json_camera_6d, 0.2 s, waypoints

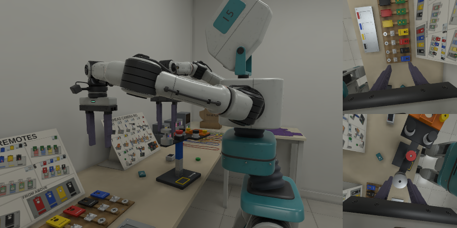R -20 65 864, 0 99 12, 93 4 -36, 51. L -258 105 729, 0 99 12, -93 -4 36, 60. Base. Camera 429, 0 -99 -12
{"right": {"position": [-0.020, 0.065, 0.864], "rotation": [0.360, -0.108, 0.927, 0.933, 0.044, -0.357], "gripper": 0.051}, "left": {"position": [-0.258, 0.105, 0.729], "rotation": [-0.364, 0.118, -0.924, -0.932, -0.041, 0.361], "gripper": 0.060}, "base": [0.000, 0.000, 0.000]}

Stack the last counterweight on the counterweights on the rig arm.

{"right": {"position": [-0.020, 0.070, 0.864], "rotation": [0.369, -0.100, 0.924, 0.930, 0.040, -0.366], "gripper": 0.041}, "left": {"position": [-0.258, 0.105, 0.729], "rotation": [-0.364, 0.117, -0.924, -0.931, -0.041, 0.361], "gripper": 0.060}, "base": [0.000, 0.000, 0.000]}
